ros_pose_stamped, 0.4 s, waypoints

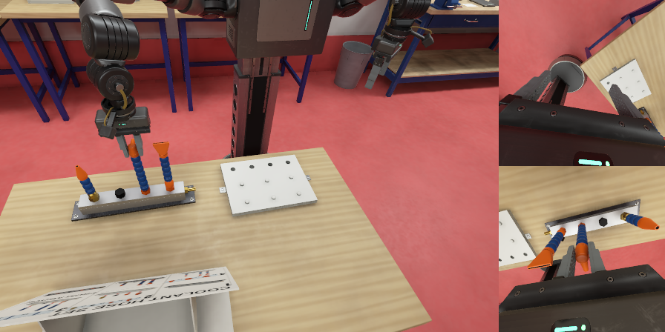R 497 -546 220, 0 0 -100, -4 -100 0, 24. L 430 196 338, 0 0 -100, 60 -80 0, 110. Base. Camera 1070 -437 729, -65 25 -72, 28 96 8
right_pose: {position: {x: 0.4974, y: -0.5456, z: 0.2201}, orientation: {x: 1.000, y: -0.019, z: 0.000, w: 0.001}}
right_gripper: {position: 0.0236}
left_pose: {position: {x: 0.4302, y: 0.1963, z: 0.3377}, orientation: {x: 0.949, y: 0.315, z: 0.001, w: 0.000}}
left_gripper: {position: 0.1100}
base: {forward: 0.0000, left: 0.0000, turn_left: 0.000}

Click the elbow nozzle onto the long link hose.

right_pose: {position: {x: 0.4974, y: -0.5446, z: 0.2218}, orientation: {x: 1.000, y: -0.019, z: 0.000, w: 0.000}}
right_gripper: {position: 0.0416}
left_pose: {position: {x: 0.4299, y: 0.1971, z: 0.3374}, orientation: {x: 0.949, y: 0.315, z: 0.001, w: 0.000}}
